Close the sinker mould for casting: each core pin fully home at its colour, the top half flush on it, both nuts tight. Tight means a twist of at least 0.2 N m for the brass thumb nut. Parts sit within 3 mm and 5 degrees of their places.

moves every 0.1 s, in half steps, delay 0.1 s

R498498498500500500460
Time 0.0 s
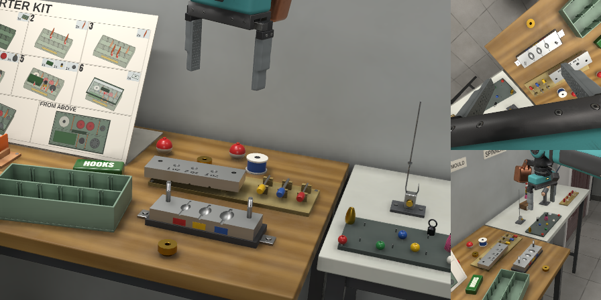C522 R506575502500600500423500564110

R501502504504498499460
R507510516509496497460
R519530540519488493460
R533554567533482487460
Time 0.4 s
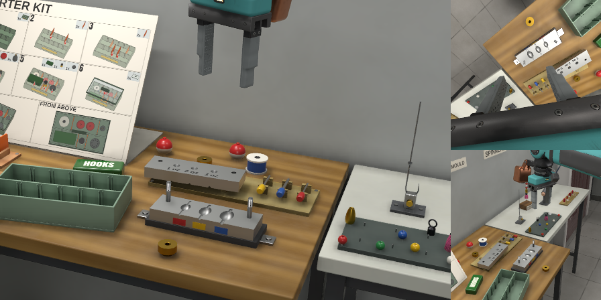C522 R507577504501600504422498562044

R545580589544476481478
R553600603550472478500
R555616607551470474500
R553628605549472474500
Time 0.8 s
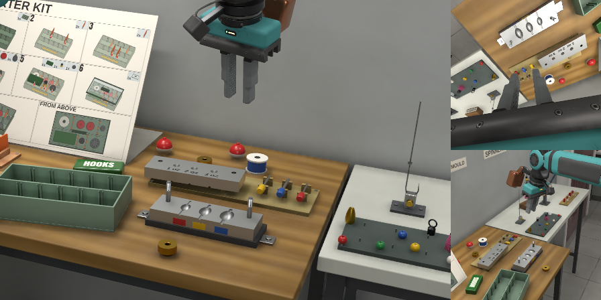C522 R513589517507597524414494551022

R548636596547474474500
R542640586543478473500
R538642576539482474500
R531638564532484477500
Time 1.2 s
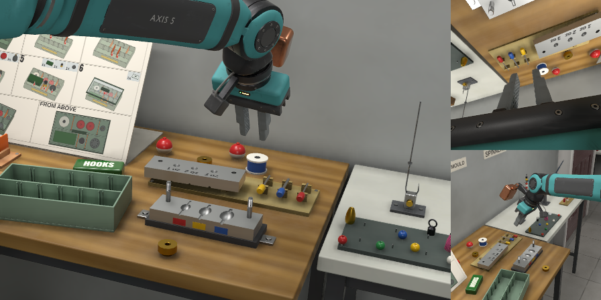C522 R521612534515585550407496536022

R524622549525488482500
R516594535518492487500
R509560520512496492500
R505532509
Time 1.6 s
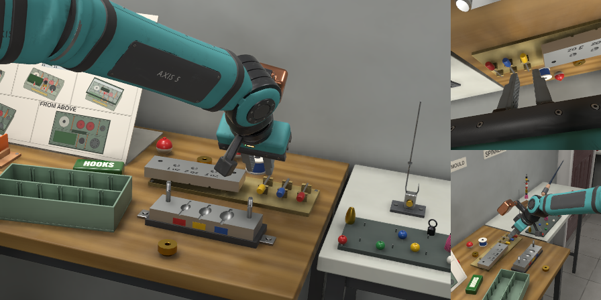C522 R524629540519577560405499531022

hold
hold
hold
hold
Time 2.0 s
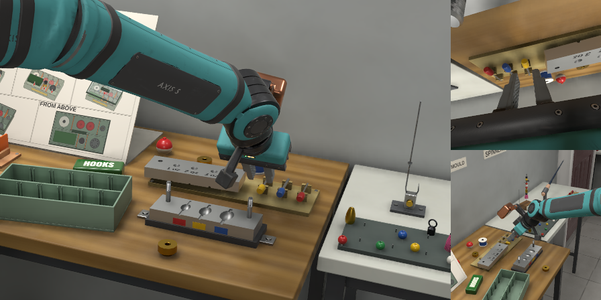C522 R525631541519577561405500530022

hold
hold
R496496499
hold
hold
R498496498
R498496498
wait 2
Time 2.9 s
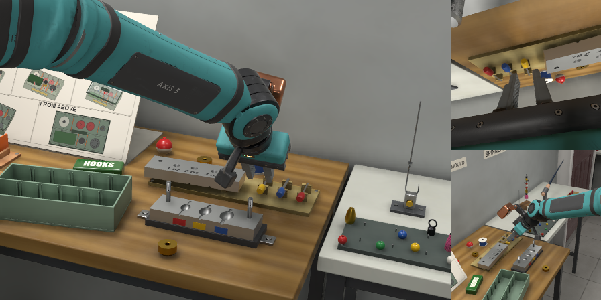C522 R524631541519577561405500530022

R498498500
R499506504
R503516509500500498500
R504530513
R504536515
R502536511
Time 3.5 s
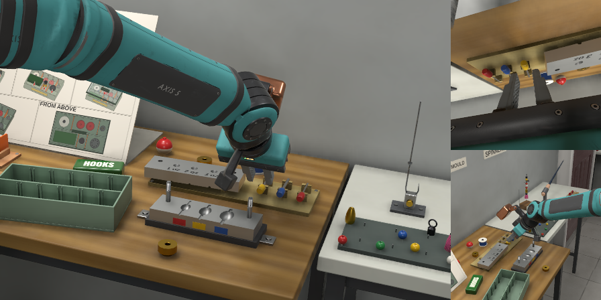C522 R525633542520577561405500530022

R501532506
R500522502
R500514500
hold
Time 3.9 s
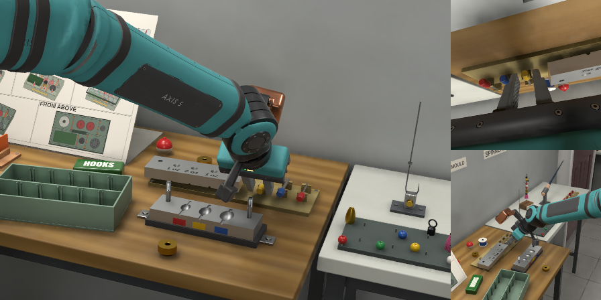C522 R525638544520576561405500531022

hold
hold
R498498500500500500477
hold
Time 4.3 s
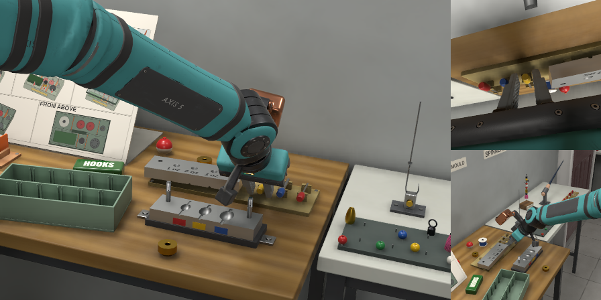C522 R525639544520576561405500531020

hold
hold
R498496498
R498484498
R497468495
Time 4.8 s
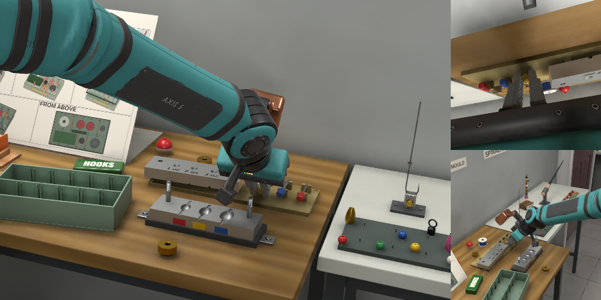C522 R525639544520577561405500531011

R485446479
R469432456
R451436431
R434450409
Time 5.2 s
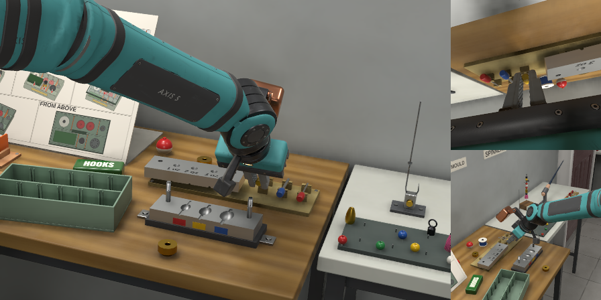C522 R523632540520576561405500530011

R427470396
R422482389
R422492389
R423498391
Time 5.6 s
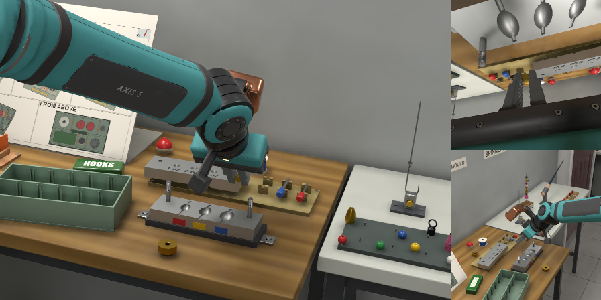C522 R512627525520576562405500531011

R426508398
R435516408
R449526430
R467530454
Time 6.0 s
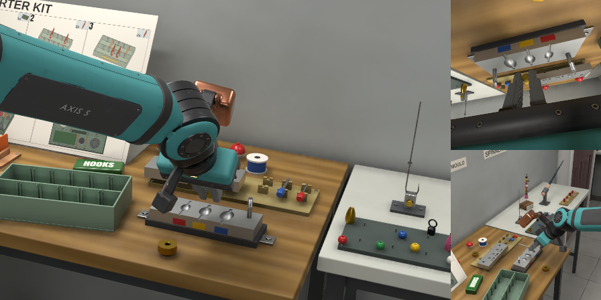C522 R501628509520576562405500531011

R482524475
hold
hold
hold
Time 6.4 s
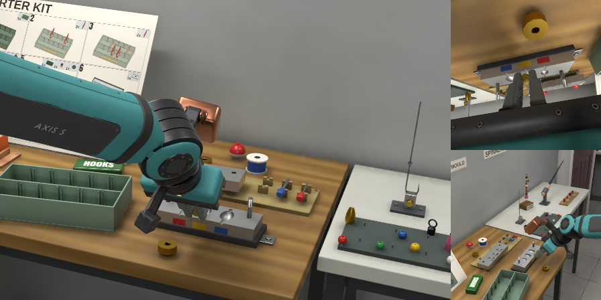C522 R498632505520577561405500531011

hold
R500508500
R500518500
R500526502
R500526502
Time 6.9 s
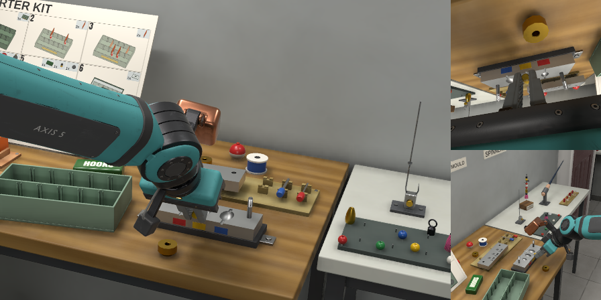C522 R498633505520577561405500531011

R501518504
R501510506
hold
hold
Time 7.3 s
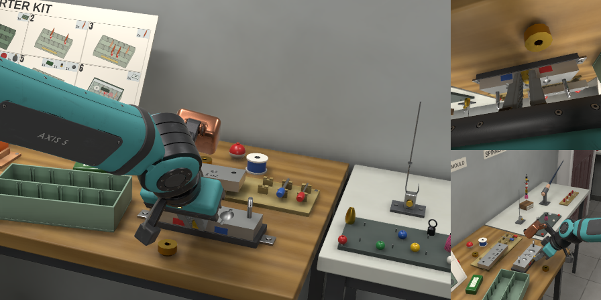C522 R498637506520577561405500531011

hold
R500498502500500500511
hold
hold
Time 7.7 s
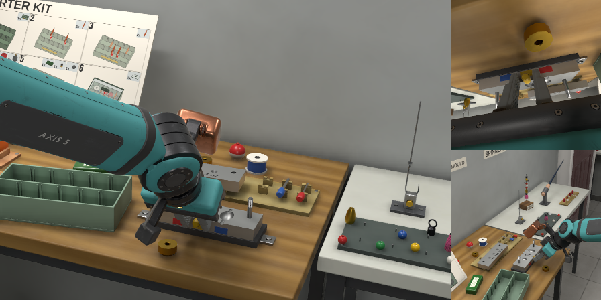C522 R498637506520577561405500531022

hold
R498490498
R500478500
R510460510
R528444525498500502500
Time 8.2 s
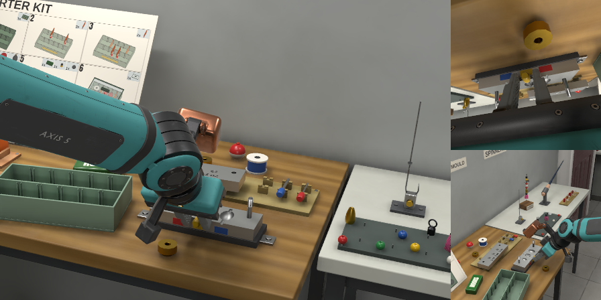C522 R498635507520577561405500531022

R553442548493500503500
R574452568491500503500
R590468580489500502500
R596482588489500502500
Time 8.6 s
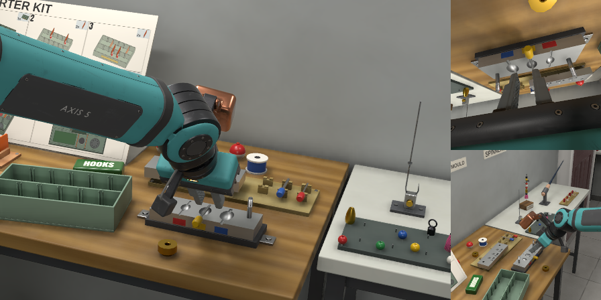C522 R506628514519579558405500530022

R598490588489500502500
R596498588491500505500
R591506583491500503500
R584516575491500503500
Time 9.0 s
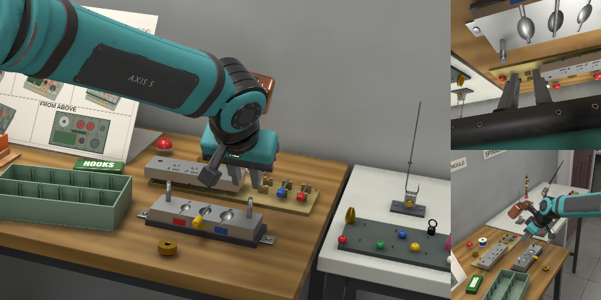C522 R520626526517582554405500530022

R568524563494500501500
R547530545496500501500
R528526525
R512518510
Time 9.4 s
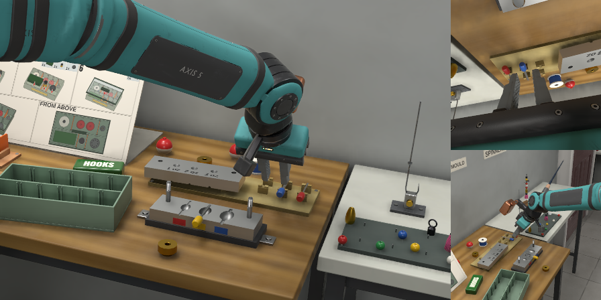C522 R531630537516585551405500530022

hold
R500502500
hold
hold
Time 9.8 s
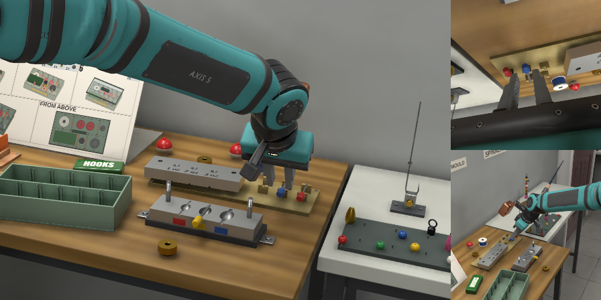C522 R533632538516585551405500530022

R501504504
R502512511
R504524515
R503530517
R502530513
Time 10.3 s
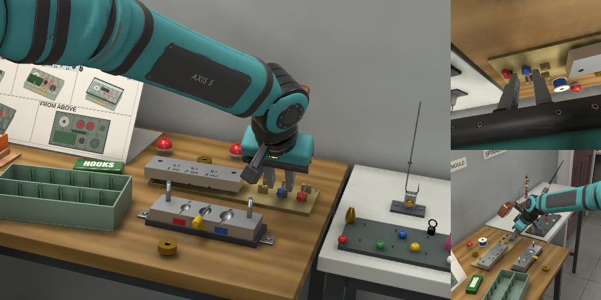C522 R534635540516585551405500530022

R501526508
R499518504
R500512502
hold
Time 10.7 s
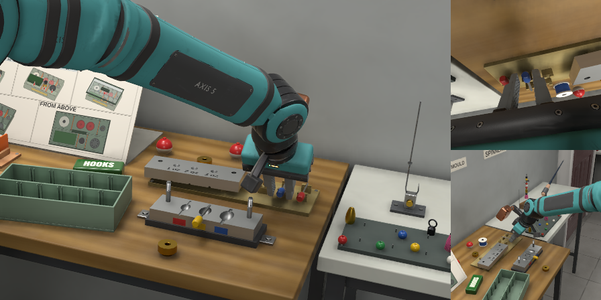C522 R534639541516585551405500530022

hold
hold
R498498498500500498478
hold
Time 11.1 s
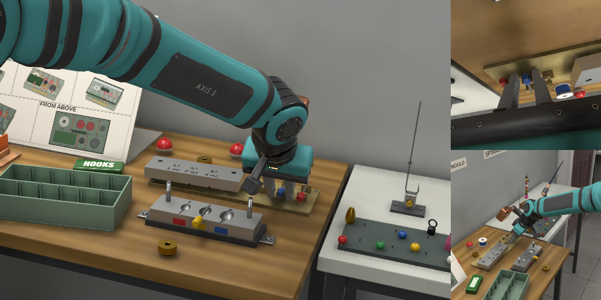C522 R534640541516585551405500530012

hold
R498496500500500500500
R498490500
R498476498
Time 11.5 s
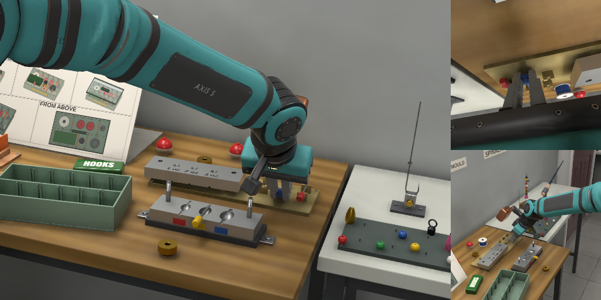C522 R534639541517585551405500530011

R487456492
R469436478
R441434463
R416448445
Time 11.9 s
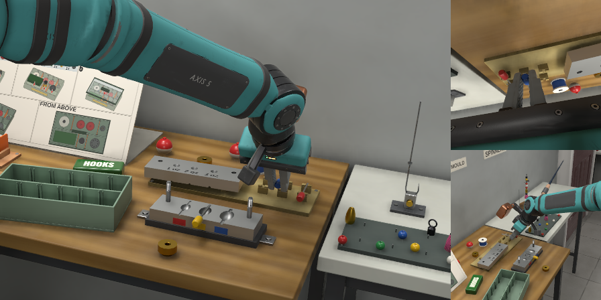C522 R531632539517585551405500530011

R401468428
R400484412
R411492395
R425496381
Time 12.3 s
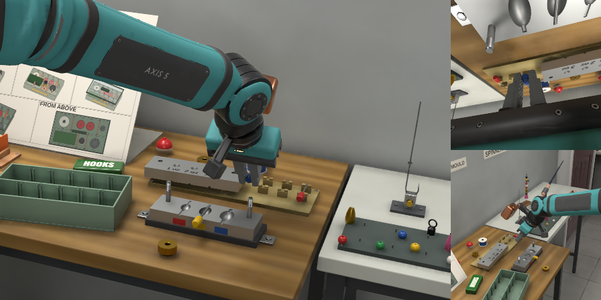C522 R516628527517584551405501530011

R442502376
R456506377
R470514393
R479522419
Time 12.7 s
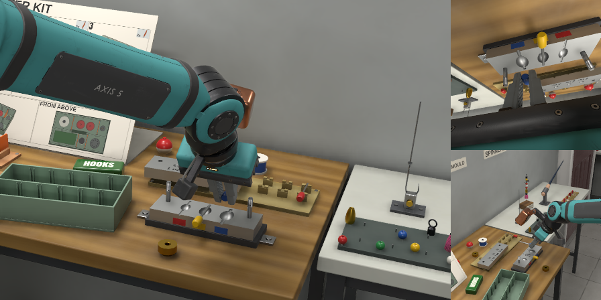C522 R508629508517584551405500530011

R488522449
R494516475
hold
hold
